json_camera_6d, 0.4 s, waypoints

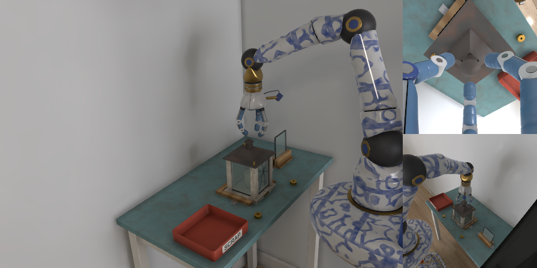R 187 -12 1314, 8 92 39, -41 39 -82, 43, tips 0 -30 146, 25 15 146, -26 15 146. Base. Camera 773, -7 -91 -40
{"arm": {"position": [0.187, -0.012, 1.314], "rotation": [0.908, 0.097, -0.408, -0.412, 0.391, -0.823], "gripper": 0.043, "thumb": [0.000, -0.030, 0.146], "index": [0.025, 0.015, 0.146], "middle": [-0.026, 0.015, 0.146]}, "base": [0.000, 0.000, 0.000]}

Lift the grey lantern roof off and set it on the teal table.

{"arm": {"position": [0.166, -0.009, 1.311], "rotation": [0.909, 0.104, -0.404, -0.412, 0.389, -0.824], "gripper": 0.044, "thumb": [0.000, -0.030, 0.146], "index": [0.026, 0.015, 0.146], "middle": [-0.026, 0.015, 0.146]}, "base": [0.000, 0.000, 0.000]}
